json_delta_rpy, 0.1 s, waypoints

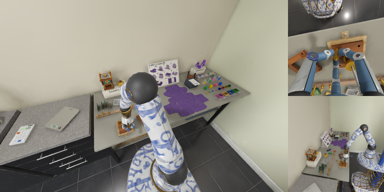R 406 138 58, -2 0 -100, 58 81 -1, 13, tips 0 -14 146, 13 7 146, -12 7 146. Base. Camera 19 129 759, 68 -19 -70, -27 -96 0

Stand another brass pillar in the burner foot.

{"arm": {"position": {"x": 0.0, "y": 0.0, "z": 6.0}, "rotation": {"roll": 0.5, "pitch": -0.1, "yaw": 0.0}, "grip": 0.15, "thumb": {"thumb_x": 0.0, "thumb_y": -4.6, "thumb_z": 0.0}, "index": {"index_x": 2.5, "index_y": 1.7, "index_z": 0.0}, "middle": {"middle_x": -3.7, "middle_y": 1.8, "middle_z": 0.0}}}
